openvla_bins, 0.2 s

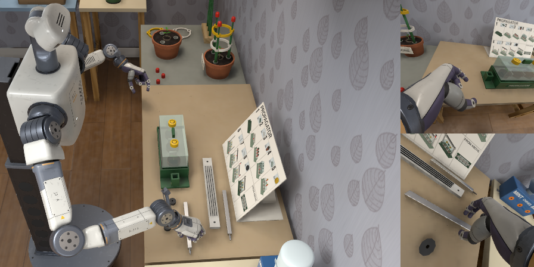R -42 381 1705, -7 65 76, 99 -3 12, 41, tips 15 19 124, 24 74 125, 6 75 126, -10 40 66, -21 40 59. L -279 -205 2119, 18 98 4, -95 19 -27, 33, tips 15 -14 124, 15 -80 125, 6 -44 75, -10 -40 66, -21 -39 60. Camera 2295, 7 -70 -71

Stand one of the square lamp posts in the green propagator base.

127 137 136 127 129 127 81 128 132 128 128 123 128 127 123 128 128 128 128 128 128 128 128 128 128 128 128 128 86 128 128 128 128 128 128 128 128 128 128 128 128 128 128 128
